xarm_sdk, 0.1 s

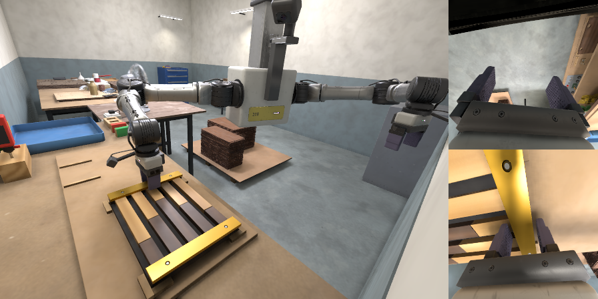R 302 -579 54, 0 0 -100, -95 -31 0, 46. L 578 203 209, 0 0 -100, 0 -100 0, 94. Base. Camera 910 -591 436, -83 37 -41, 39 92 5
right.set_servo_cartesian([302.1, -579.3, 54.1, -179.8, -0.2, -72.1])
right.set_gripper_position(416)
left.set_servo_cartesian([577.5, 203.2, 209.5, 180.0, 0.0, 0.0])
left.set_gripper_position(850)
base.move(0.0, 0.0, 0.0)

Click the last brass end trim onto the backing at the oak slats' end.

right.set_servo_cartesian([301.1, -578.7, 56.6, -179.8, -0.1, -72.1])
left.set_servo_cartesian([577.3, 203.4, 209.4, 180.0, 0.0, 0.0])
